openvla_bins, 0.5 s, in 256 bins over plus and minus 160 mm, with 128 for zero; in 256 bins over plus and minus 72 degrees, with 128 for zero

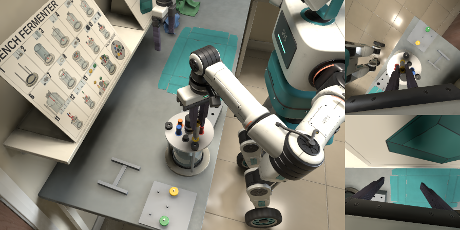R -33 -329 1226, 0 63 77, 41 -70 58, 128. L 78 27 900, 0 63 78, -90 34 -28, 19. Base. Camera 973, 0 -63 -77

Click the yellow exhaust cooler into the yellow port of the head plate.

128 128 128 128 128 128 255 128 132 132 128 128 128 17 128 128 128
